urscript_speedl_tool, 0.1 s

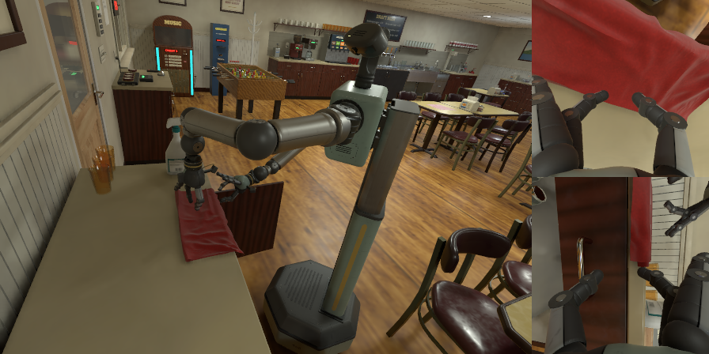R -125 702 1034, -73 17 -67, -13 -98 -12, 50, tips 0 -35 145, 23 100 131, 0 33 146, -23 100 131. L -198 592 800, -1 100 -1, 62 -1 -78, 34, tips 0 26 144, 23 -101 131, 0 -25 147, -23 -102 129. Camera 1562, 5 49 87, 99 -11 0

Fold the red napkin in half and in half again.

speedl(in_tool([0.004, 0.001, 0.013, 0.00, 0.00, 0.00]), a=5) # right
rq_move(154) # right
set_thumb([0.000, 0.000, 0.000]) # right
set_index([0.000, 0.000, 0.000]) # right
set_middle([0.000, 0.000, 0.000]) # right
set_ring([0.000, 0.000, 0.000]) # right
speedl(in_tool([0.020, -0.102, 0.004, -0.06, 0.03, -0.73]), a=5) # left
rq_move(186) # left
set_thumb([0.000, 0.000, 0.000]) # left
set_index([0.000, -0.012, -0.007]) # left
set_middle([0.000, 0.000, 0.000]) # left
set_ring([0.000, 0.000, 0.000]) # left
